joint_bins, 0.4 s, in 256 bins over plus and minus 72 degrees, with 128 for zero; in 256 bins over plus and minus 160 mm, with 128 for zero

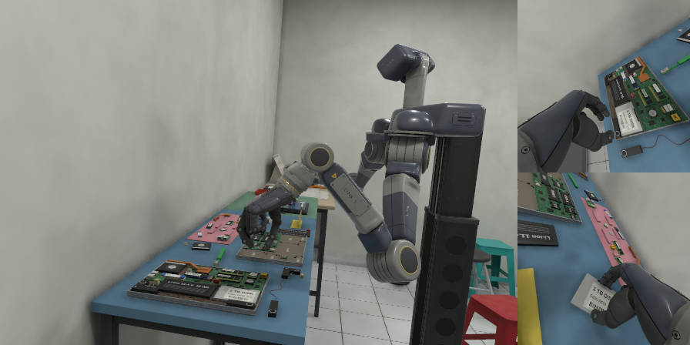R joints 70 55 -70 69 81 -71 -54, 515 -385 20, -1 1 -100, 74 67 0, 53, tips 15 14 124, 24 81 125, 6 83 125, -10 41 62, -21 40 56. L joints 72 41 -38 109 37 -100 -1, 432 429 155, 0 0 -100, -98 -20 0, 26, tips 15 -26 124, 23 -67 125, 7 -67 125, -10 -40 66, -22 -39 59. Torso joints 601. Base. Camera 311 1209 404, 17 -98 -11, -98 -18 7

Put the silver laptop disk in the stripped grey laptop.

128 132 131 133 129 123 134 100 128 132 127 127 126 127 128 125 127 127 128 127 128 128 127 128 128 128 128 128 128 128 69 128 128 128 128 128 128 128 128 128 128 128 128 128 128 128 128 128 128 128
